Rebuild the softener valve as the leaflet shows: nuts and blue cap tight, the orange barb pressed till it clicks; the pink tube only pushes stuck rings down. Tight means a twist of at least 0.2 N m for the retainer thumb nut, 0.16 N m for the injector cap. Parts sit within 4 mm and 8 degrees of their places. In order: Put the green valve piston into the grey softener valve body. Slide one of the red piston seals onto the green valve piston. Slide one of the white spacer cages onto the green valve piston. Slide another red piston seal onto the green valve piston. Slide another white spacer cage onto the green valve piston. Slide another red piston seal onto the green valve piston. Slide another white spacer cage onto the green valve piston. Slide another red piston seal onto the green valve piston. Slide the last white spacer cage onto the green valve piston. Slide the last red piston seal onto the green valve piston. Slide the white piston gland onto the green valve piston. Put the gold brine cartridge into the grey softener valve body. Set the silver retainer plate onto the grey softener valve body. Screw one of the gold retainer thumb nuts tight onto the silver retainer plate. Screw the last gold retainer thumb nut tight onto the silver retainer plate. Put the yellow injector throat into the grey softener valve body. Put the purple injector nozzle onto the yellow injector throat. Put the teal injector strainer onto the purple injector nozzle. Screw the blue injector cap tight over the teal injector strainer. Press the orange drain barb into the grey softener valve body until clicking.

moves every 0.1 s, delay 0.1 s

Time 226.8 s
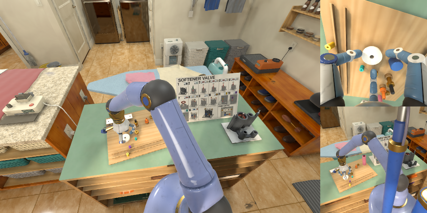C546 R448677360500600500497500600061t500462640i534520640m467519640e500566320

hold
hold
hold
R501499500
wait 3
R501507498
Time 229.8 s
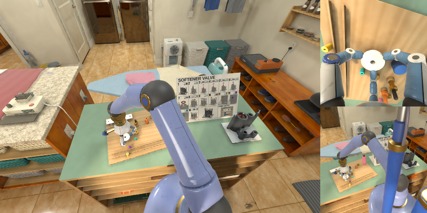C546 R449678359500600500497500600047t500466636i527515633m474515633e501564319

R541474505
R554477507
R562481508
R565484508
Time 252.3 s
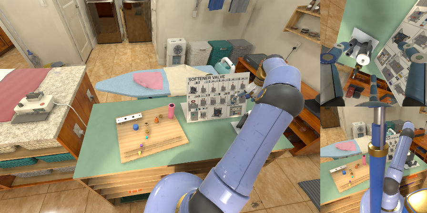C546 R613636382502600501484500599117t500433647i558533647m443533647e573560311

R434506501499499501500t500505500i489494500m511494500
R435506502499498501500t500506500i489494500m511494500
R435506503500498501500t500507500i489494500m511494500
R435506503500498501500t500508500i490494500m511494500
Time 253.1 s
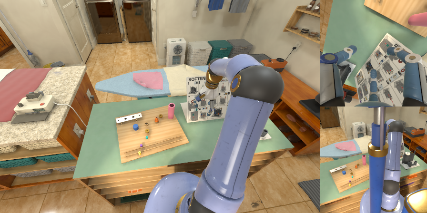C546 R557641385501600501480499598076t500451647i538522647m461522647e551549309

R437506506500497501500t500503499i493496499m507496499
R437506506500497501500t500515497i478488494m522487494
R435506507500498501500t500503500i500500501m500500501
R435507508500498501500i505503501m495503501
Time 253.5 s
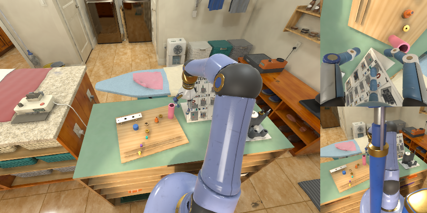C546 R532644387501600501477500597051t500460645i526515644m473515644e544549312

R437507509500498501500
R436506509500497501500
R436506510
R436507510501498501500
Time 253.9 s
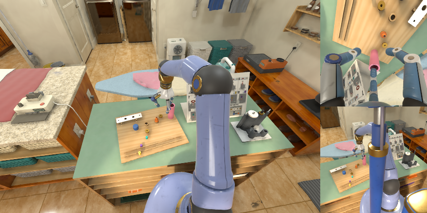C546 R504647391500600500473500596067t500458647i535521646m464521646e533554319

R437509511501498501500
R437510511501498500500
R437513512
R438517511501499501500
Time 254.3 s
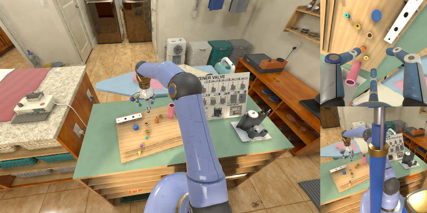C546 R477651396500600500471500596067t500458647i536521646m464521646e519565327

R441522511501498501500
R448525511
R458530509
R469532507
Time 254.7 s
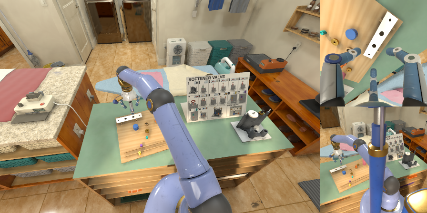C546 R453660400500600500469500595067t500458647i536521646m464521646e501585333

R482533505
R491531503
R497519502
hold
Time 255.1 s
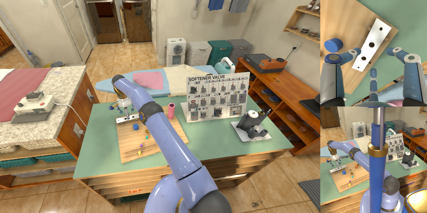C546 R446674401500600500469500595067t500458647i536521646m464521646e493602335

R501500501
hold
hold
hold
hold
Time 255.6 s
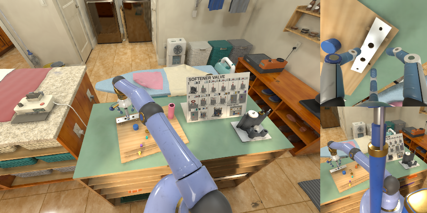C546 R446674401500600501469499595067t500458647i536521646m464521646e493602335

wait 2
R501507495500500501500
R502514491500499501500
R502513493
R501510497
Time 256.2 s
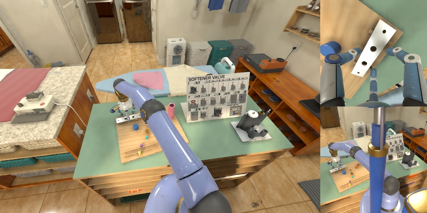C546 R446678399499600501468499595067t500458647i536521646m464521646e494598335

R500506499
hold
hold
Rt500503500i498499500m502499500
Rt500505500i496498500m504498500
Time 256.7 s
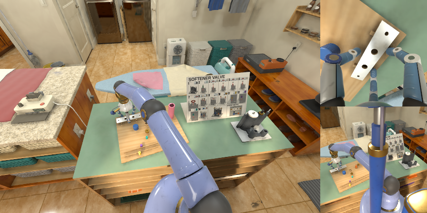C546 R446680399499600501468499595067t500458647i536521646m464521646e494599335

Rt500505500
Rt500505500i496497500m504498500
Rt500505500i496497500m504498500
Rt500505500i496497500m504498500
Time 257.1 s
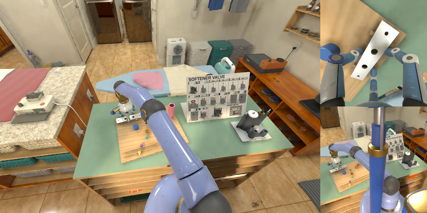C546 R446680399499600501468499595058t500464647i532519647m468519646e494599335

Rt500501500i496497500m504497500
Ri496497500m499500500
Ri496497500
Rt500506499i497498499m504497499
Rt500511497i491494497m511493497
Rt500516495i486490494m517490494
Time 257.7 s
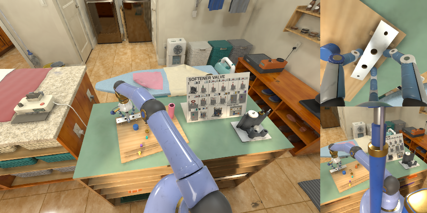C546 R446680399499600501468499595053t500465647i528517647m470518646e494599335

Rt500516495i486489494m515490495
Rt500518495i489488495m510489496
Rt500516495i494488497m504489498
Ri497488497m501489498
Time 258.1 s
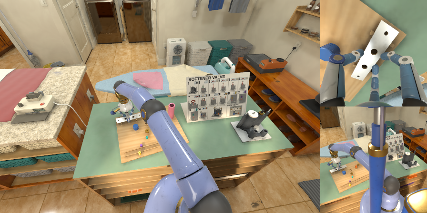C546 R446680399499600501468499595040t500466647i519516644m481516644e494599335

Ri497487497m501488498
hold
Ri492491496m508491496
hold
hold
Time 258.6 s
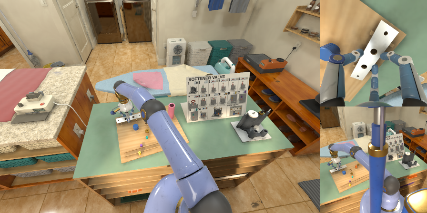C546 R446680399499600501468499595040t500465647i519516645m481516644e494599335

R500494500
R501487500
R503479499
R507470499
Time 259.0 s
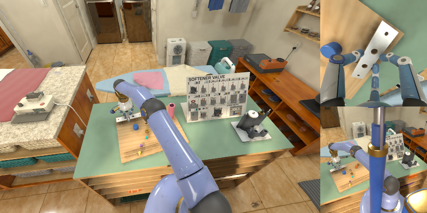C546 R446677399499600501468499595036t500466647i516516644m484516644e495597335

R516466497e518469497
R526466495500501500500
R538467492
R547469490
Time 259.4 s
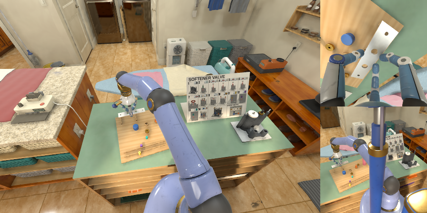C546 R457661397498600502469498595036t500466647i516516644m484516644e505579332

R554473489499501500500
R559478488499502500500
R561482488499503499500
R561484488499503499500
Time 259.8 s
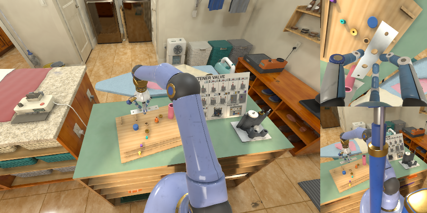C546 R478652393498600502471498596036t500466647i516516644m484516644e517565327

R562486489499503499500
R563488490499503499500
R562489491499503500500
R563489492499503500500
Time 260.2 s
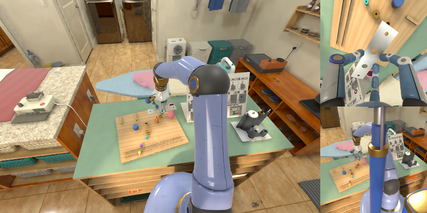C546 R508646388499600502476498597036t500466647i515516644m484516644e534552316

R563489492499503499500
R563490493499503499500e525492486
R562490494499503499500
R562490495499503499500
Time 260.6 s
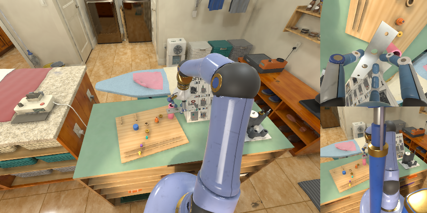C546 R535642385499600501480499598036t500466647i515516644m484516644e544548309

R561489496
R562489496500502500500
R563489497500503500500
R562490498499503499500
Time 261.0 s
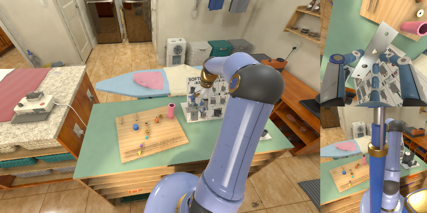C546 R559638383499600501483499599036t500466647i515516644m484516644e551547307

R561490498499502499500
R562491499
R560495499500501499500
R555501500
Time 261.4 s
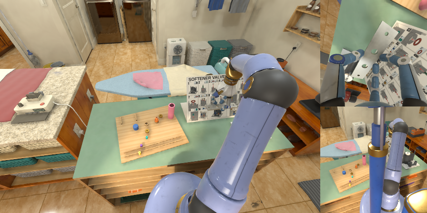C546 R586634382499600500485499599036t500466647i515516644m484516644e560550307

R540509500
R526515500
R512511500
hold
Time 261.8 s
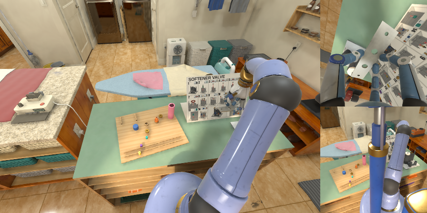C546 R602638382500600500486500599036t500466647i515516644m484516644e568556310

hold
hold
R500499500
hold
B500498500
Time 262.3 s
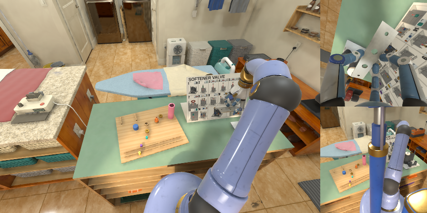C546 R602638382500600500486500599036t500466647i515516644m484516644e568556310

B500490500
B500479500
B500469500
B500462500
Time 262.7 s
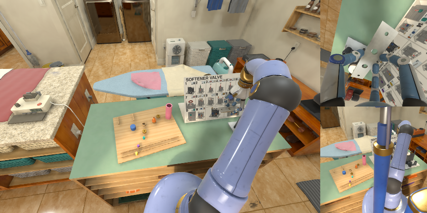C546 R602638382501600500486500599036t500466647i515516644m484516644e567556310

B500457500
B500453500
B500454499
B500458499
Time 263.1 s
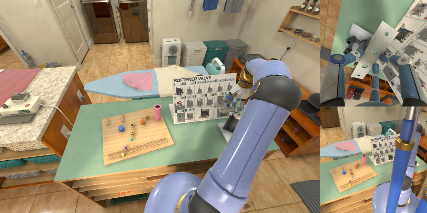C546 R601638382500600500486500599036t500466647i515516644m484516644e568556310

B500463500
B500472500
B500482500
B500492500
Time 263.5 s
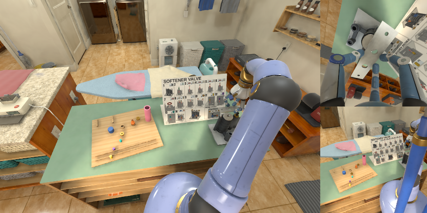C546 R601638382500600500486500599036t500466647i515516644m484516644e567556310

hold
hold
hold
R500500499
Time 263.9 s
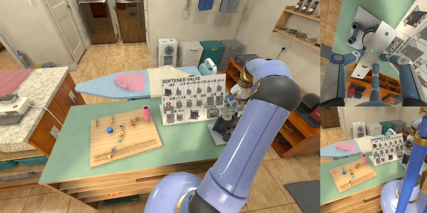C546 R602638382500600500486500599036t500466647i515516644m484516644e568556310

R500503497503500500500
R500507494506499501500
R500508492507499501500
R499507492507499501500
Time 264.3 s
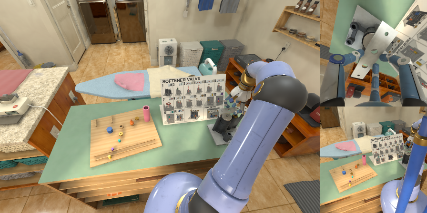C546 R602640381500600506485494599036t500466647i515516644m484516644e568554308

R499504495
hold
hold
R500505500501501500500
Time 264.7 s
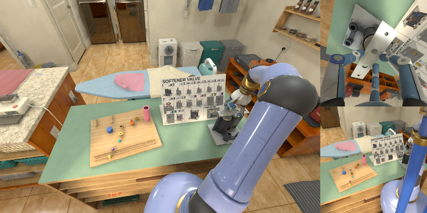C546 R601642379499599511484489598036t500466647i515516644m484516644e568552304

R501509500
R501511500
R500511501500500501500
R499510500
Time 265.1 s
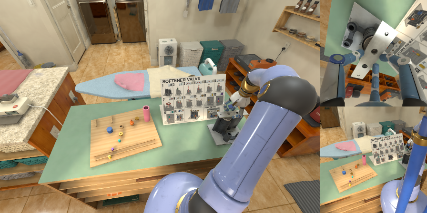C546 R602647380499599512485488598036t500466647i515516644m484516644e569553305

R500509500
R500506500
hold
hold
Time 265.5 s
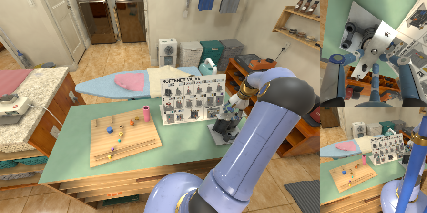C546 R602649380498599512485488598036t500467647i515516644m485516644e570554306

Rm505493497
Rt500510497i501494499m500496499
Rt500501499i510502502m490502502
Rt500494500i517506503m483506503
Rt500493500i518506503m482507503
Rt500493500i515504501m486503501
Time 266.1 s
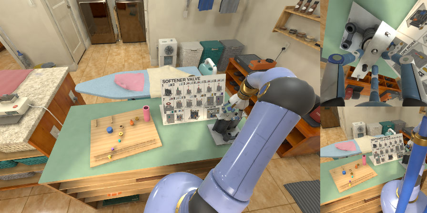C546 R602649380498599512485488598050t500464646i526519646m474519646e570554306

Rt500497500i507500500m493500500
Ri502499500m498499500
R500498500t500501500
R500487500
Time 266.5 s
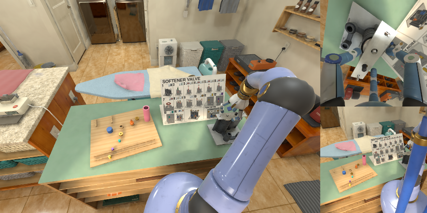C546 R602649380498599512485488598065t500459646i535520647m465520646e570554306

R498476499
R490474494
R479478488
R465483480
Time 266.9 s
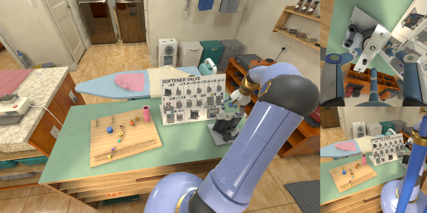C546 R598640378498599512485488598064t500460646i535520647m466520646e567551303

R453485474499499499500
R446486472499498499500
R443487473498498500500
R441487476498498500500
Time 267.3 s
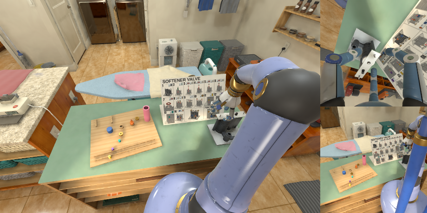C546 R578634367500599512484488598064t500460646i535520647m466520646e555540292

R439487480498497500500
R438487486498496500500
R438488491497496500500
R437488498497496499500
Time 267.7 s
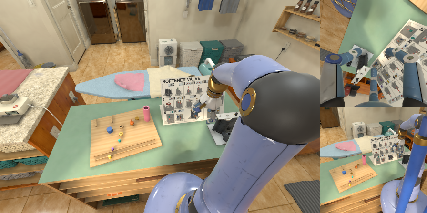C546 R552629360500599510479490597064t500460646i535520647m466520646e542535280

R436488504498496499500
R437489511498496500500
R437492516498496500500
R440496521498496499500
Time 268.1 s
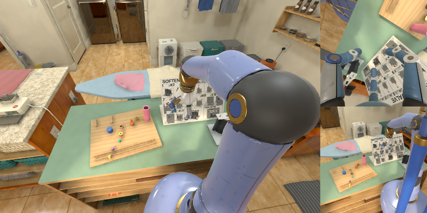C546 R521623363502600507473494596064t500460646i535520647m466520646e536535283

R443499525498496499500e499513541
R444502528498496500500
R446506530499496500500
R449510530499496500500
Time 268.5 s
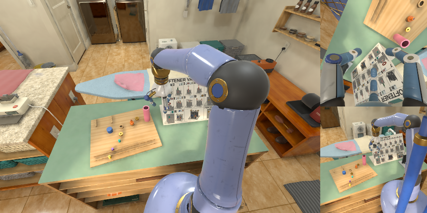C546 R500624372504600503468498595064t500460646i535520647m466520646e535540298

R454514529499496500500
R459517528500497500500
R462521526500497500500
R465525524
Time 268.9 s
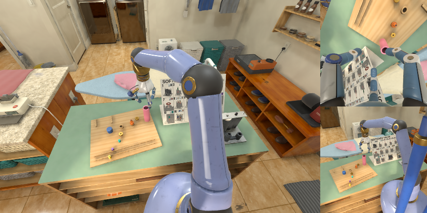C546 R479631386505600501463501593064t500460646i535520647m466520646e523556320

R469529523500498500500
R473532521500498500500
R477534518501498500500
R482539515501498500500
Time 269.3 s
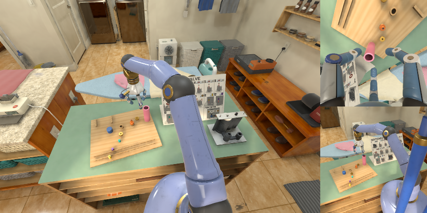C546 R467644394505600500461502592064t500460646i535520647m466520646e512571330

R486542512
R489544509500499501500
R492545507
R496543505
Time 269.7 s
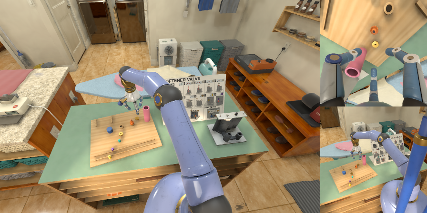C546 R462663398505600499459503591064t500460646i535520647m466520646e506584335

R499535502
R500520500
hold
hold
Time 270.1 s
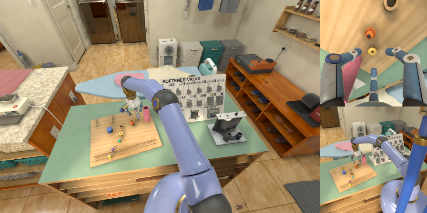C546 R461673399505600499459503591064t500460646i535520647m466520646e505589337

hold
hold
R502508498500499500500t500502500i497499500m502498500e504502502
R503515496t500508500i493496500m507495500e505503503
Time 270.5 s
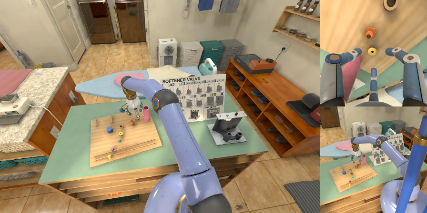C546 R461673399505600500459502591064t500460646i535520647m466520646e506588337

R502516497t500512500i490494500m510494500
R500512499t500511500i490494500m510494500
R500510500t500509497i488493496m512493496
R500507500t500501500i499499500m501499500
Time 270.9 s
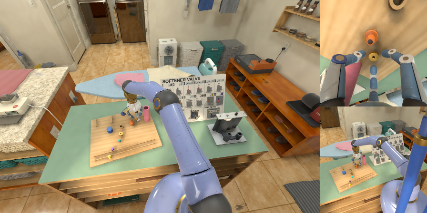C546 R462680398505600500459502591038t500473646i523514646m477513646e506591338

R500504499t500504499i494497498m505497498
Rt500514495i483490492m517490492
Rt500500501i499499500m501500500
Rt500507498i490494496m510494496
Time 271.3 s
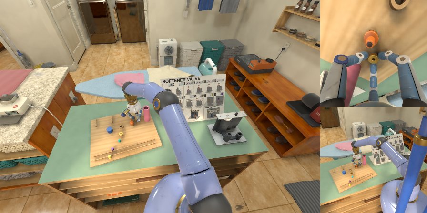C546 R462681398505600500459502591021t500479644i515509643m485509643e506591338

Rt500493503i509505504m491505504
Rt500495502i509506504m491506504
Rt500497502i505503503m494504504
Rt500506498i493496497m507496498
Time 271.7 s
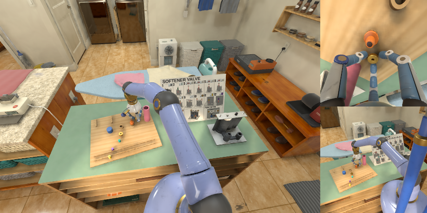C546 R462681398505600500459502591036t500474647i522512647m477513647e506591338

Rt500512495i485491493m516490493
Rt500513495i483490492m518489491
Rt500508497i490494496m510494495
Rt500506498i493496497m507497497
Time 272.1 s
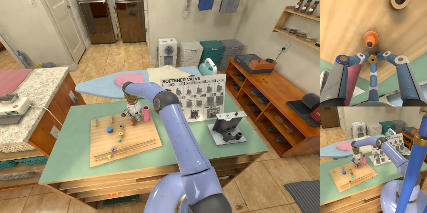C546 R462681398505600500459502591020t500480645i515508644m485508644e506591338

R500499500
R501494500i492496496m507496497
R501487500
R501476500t500507497i492495496m508495496
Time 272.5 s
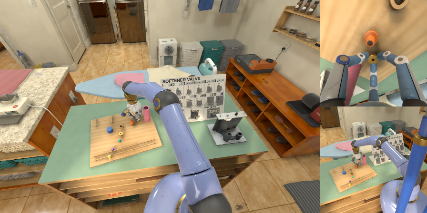C546 R462679398505600500459502591021t500480645i515509644m484509645e507589338

R502465499500499500500i491495496
R505453497500496500500m509495496
R508446495500493500500t500508497i490494495m510495495
R512445492500491500500t500509496i489493494m511494494
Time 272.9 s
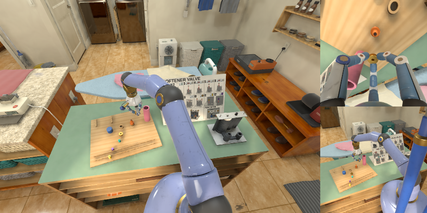C546 R464660396504600501453501589021t500480645i515508645m485508645e510579334

R517447489499489500500
R521450487499486500500t500509496
R524453486499484500500e524471485
R528456483498482500500
